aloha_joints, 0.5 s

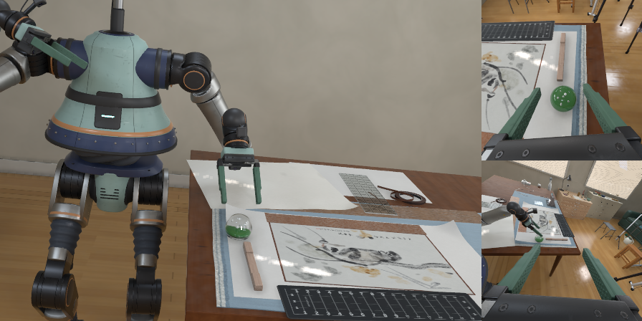R joints 59 33 -13 130 -89 85 -4, 369 -57 407, 32 87 -38, 94 -25 21, 80. L joints -18 31 23 141 -152 84 19, 384 377 105, 69 12 -72, 18 -98 0, 80. Torso joints 278. Camera 1787 207 669, -94 10 -31, 7 99 12
[-0.311, 0.549, 0.407, 2.467, -2.645, 1.472, 0.338, 1.00, 1.023, 0.568, -0.220, 2.261, -1.554, 1.478, -0.070, 1.00, 0.278]

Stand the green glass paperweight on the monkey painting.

[-0.380, 0.477, 0.341, 2.346, -2.727, 1.267, 0.274, 1.00, 1.023, 0.568, -0.220, 2.262, -1.554, 1.478, -0.069, 1.00, 0.278]
